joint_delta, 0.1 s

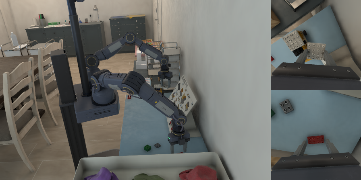R joints 69 57 30 78 -57 45 -101, 379 -571 35, 0 0 -100, 100 -6 0, 66. L joints -9 69 7 62 -36 56 68, 615 71 140, 6 4 -100, 57 -82 0, 57. Torso joints 587. Base. Camera -108 -1428 883, 26 87 -42, 94 -32 -7

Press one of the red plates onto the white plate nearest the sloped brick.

L489467474554519483602489
